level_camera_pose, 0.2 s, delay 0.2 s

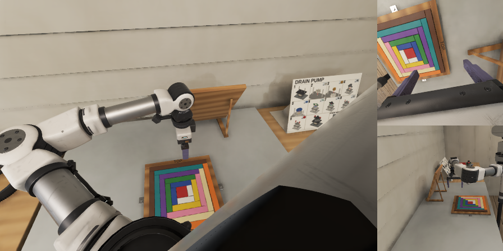R -21 485 357, 1 100 0, -17 0 99, 110. Base. Camera 657, 0 73 68, 100 0 0
R495621339501600500483500599110 B500500500

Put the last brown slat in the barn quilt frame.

done
